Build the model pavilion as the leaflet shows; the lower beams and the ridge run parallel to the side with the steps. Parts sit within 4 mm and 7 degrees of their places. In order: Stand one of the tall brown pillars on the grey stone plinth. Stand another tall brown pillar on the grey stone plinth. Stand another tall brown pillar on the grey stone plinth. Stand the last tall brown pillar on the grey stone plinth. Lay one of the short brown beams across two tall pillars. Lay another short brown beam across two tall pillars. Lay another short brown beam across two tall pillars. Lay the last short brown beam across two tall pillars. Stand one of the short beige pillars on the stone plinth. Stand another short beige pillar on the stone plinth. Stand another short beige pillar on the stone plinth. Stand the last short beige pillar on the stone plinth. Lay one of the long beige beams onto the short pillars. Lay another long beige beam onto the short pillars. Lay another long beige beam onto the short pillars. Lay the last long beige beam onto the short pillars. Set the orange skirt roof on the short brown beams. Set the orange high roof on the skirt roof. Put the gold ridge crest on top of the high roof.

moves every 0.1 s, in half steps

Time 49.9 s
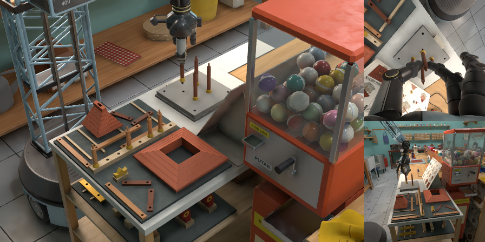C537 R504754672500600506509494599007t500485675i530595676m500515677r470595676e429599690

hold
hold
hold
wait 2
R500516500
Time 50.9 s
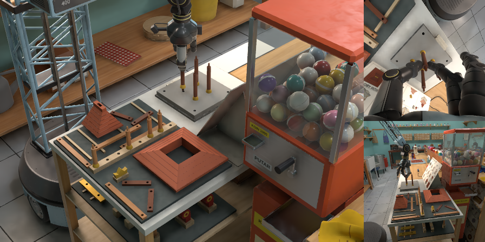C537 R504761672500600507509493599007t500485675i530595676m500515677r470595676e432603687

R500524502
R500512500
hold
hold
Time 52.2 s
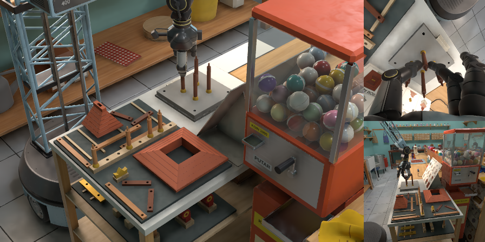C537 R504765672500600506509494599012t500483675i530595676m500518678r470595676e434606686

hold
Rt500496500i500514493m500502500r500513493
R500496500t500497500i500517491m500501500r500517491
R500480500t500494500i500517490m500505500r500520487
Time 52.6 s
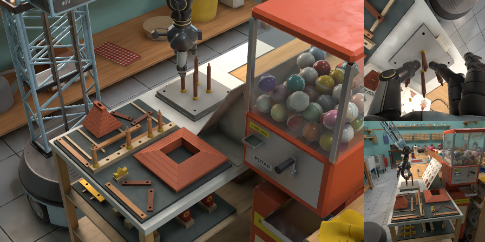C537 R504765672500600506509494599020t500478675i530605671m500521678r470605671e434605686

R498460498t500491501i500516489m500508501r500516489
R491436489500504502500t500489501i500513490m500511501r500513490
R479426474501510506500t500488500i500509492m500511500
R460450446505524513500t500487500m500512500r500503497
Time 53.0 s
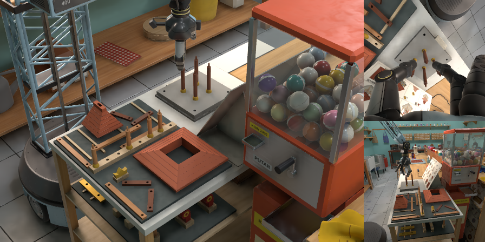C537 R502753669499600506513494599041t500467676i530620661m500532678r470622659e428599690

R441488420510536521500t500487500i500505496m500512500r500503497
R434522407513542525500i500505496
R434538409515542525500
R434548413515542525500i500503497r500504496
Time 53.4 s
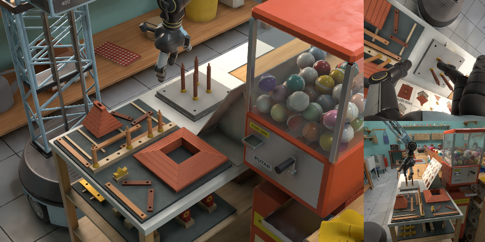C537 R489755652487598517541490591064t500455676i530623658m500543678r470622660e426606681

R434554413517544522500
R441562420518542520500r500504496
R448566431516538518500
R463568452511530513500
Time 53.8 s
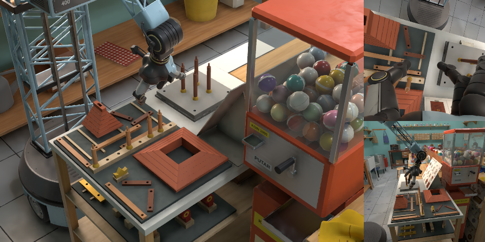C537 R476767635481592535568487572065t500455676i530625657m500543678r470622660e427624666

R477564472509520507500
R489550487504510504500
R497534494
R500518500
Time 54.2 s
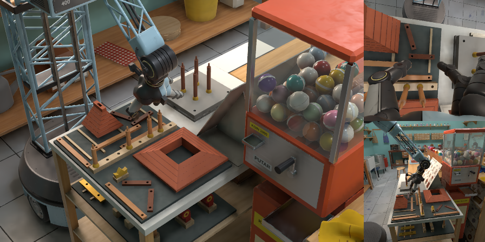C537 R473778631481589541575487564066t500455676i530625657m500543678r470622660e427634659

R500508502498500500500
hold
hold
hold
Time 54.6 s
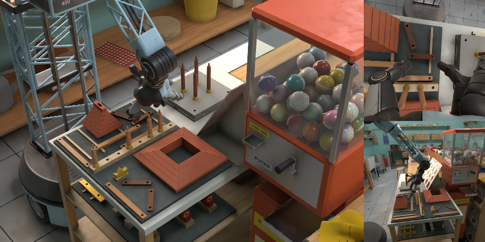C537 R473779631481590540576487564066t500455676i530625657m500543678r470622660e428635659

hold
hold
R491506509
R482516518
R478524522498500498500
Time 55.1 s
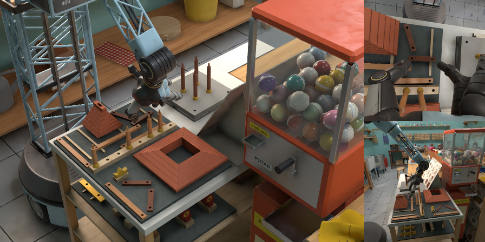C537 R471781633481590540575487564066t500455676i530625657m500543678r470622660e427634659

R482528520496500496500
R489526511
R494522505
R500514500
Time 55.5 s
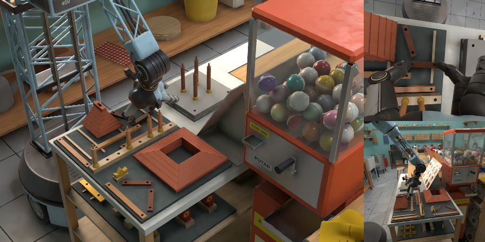C537 R469786636482591539575487565065t500455676i530625657m500543678r470622660e426635658

hold
R500504500
hold
Rt500501501m500498500r500503497
Rt500505501m500495500
Rt500505500
Rt500505500m500495500
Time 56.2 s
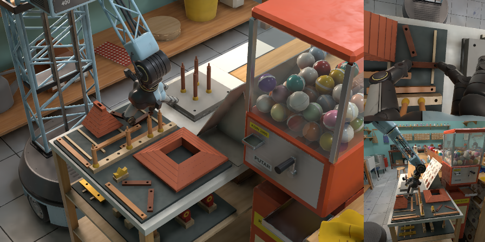C537 R469786635482591538575488565064t500456676i530625657m500543678r470621660e426635658

Rt500505500m500495500
Rt500505500m500495500
Rt500505500m500499500
Rt500505500
Rt500501500m500498500
R502506502t500505499i500497502m500491499r500502498
Rt500510498i500493506m500484497r500498501
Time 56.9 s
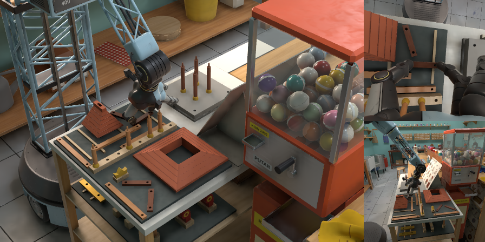C537 R469786635482591538575488565058t500460676i530623658m500542678r470620661e426635658

Rt500513497i500493506m500480496r500495504
Ri500492506r500494505
Ri500492506r500495503
Ri500492506r500496502
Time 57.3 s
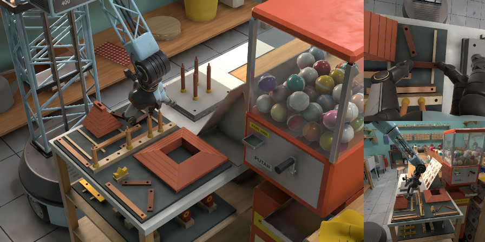C537 R469786635482591538575488565058t500460676i530614665m500542678r470611668e426635658

Ri500492505r500497502
Ri500492505r500492505
Ri500492505
R502504502i500492505r500495503
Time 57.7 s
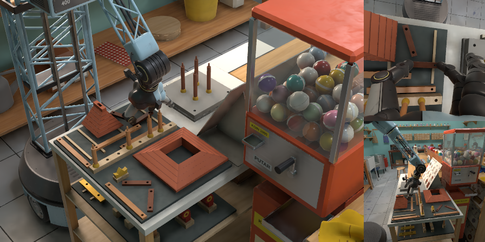C537 R469786635482591538575488565058t500460676i530605671m500542678r470604672e426635658

R502492502i500492504r500497501
R502476502
R510454501r500498501
R522438502i500497501r500496502
